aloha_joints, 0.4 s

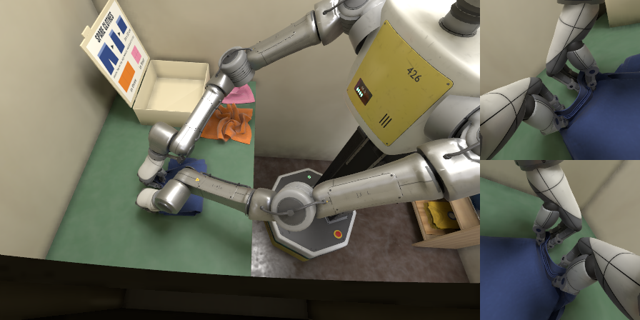R joints 52 27 -64 63 48 -44 24, 768 -133 812, -8 -4 -100, 89 45 -8, 0, tips 17 40 135, 27 55 136, 3 53 136, -11 50 131. L joints 56 2 -51 38 38 -38 12, 789 -50 813, 3 -2 -100, -84 55 -4, 0, tips 17 -39 135, 25 -55 136, 3 -52 135, -11 -50 131. Torso joints 823. Base. Camera 609 308 1654, -17 -47 -87, -96 29 3
[0.974, 0.028, -0.893, 0.672, 0.669, -0.666, 0.216, 0.00, 0.017, -0.039, 0.135, 0.025, -0.055, 0.136, 0.003, -0.052, 0.135, -0.011, -0.050, 0.131, 0.904, 0.472, -1.117, 1.100, 0.845, -0.774, 0.411, 0.00, 0.017, 0.040, 0.135, 0.027, 0.055, 0.136, 0.003, 0.053, 0.136, -0.011, 0.050, 0.131, 0.823, 0.000, 0.000, 0.000]

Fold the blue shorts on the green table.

[0.972, 0.030, -0.893, 0.675, 0.667, -0.667, 0.216, 0.37, 0.014, -0.021, 0.134, 0.025, -0.078, 0.136, 0.006, -0.078, 0.135, -0.011, -0.077, 0.132, 0.904, 0.472, -1.118, 1.097, 0.843, -0.774, 0.410, 0.36, 0.014, 0.021, 0.134, 0.025, 0.074, 0.134, 0.007, 0.079, 0.134, -0.011, 0.074, 0.133, 0.823, 0.000, 0.000, 0.000]
